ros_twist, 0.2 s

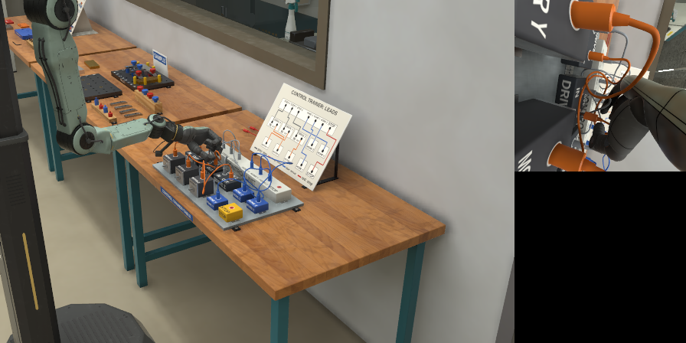R 625 38 90, 46 -73 -50, 85 53 1, 10, tips 22 36 128, 24 78 130, 8 53 89, -14 48 79. Base. Camera -390 -1844 1078, 48 76 -44, 85 -53 1

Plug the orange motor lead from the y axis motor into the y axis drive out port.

twist: {linear: {x: 0.000, y: -0.001, z: 0.008}, angular: {x: -0.04, y: 0.02, z: 0.00}}
gripper: {position: 0.010}
thumb: {thumb_x: 0.000, thumb_y: 0.000, thumb_z: 0.000}
index: {index_x: 0.001, index_y: -0.006, index_z: -0.001}
middle: {middle_x: 0.000, middle_y: 0.000, middle_z: 0.000}
ring: {ring_x: 0.000, ring_y: 0.000, ring_z: 0.000}
cmd_vel: {linear: {x: 0.000, y: 0.000}, angular: {z: 0.00}}
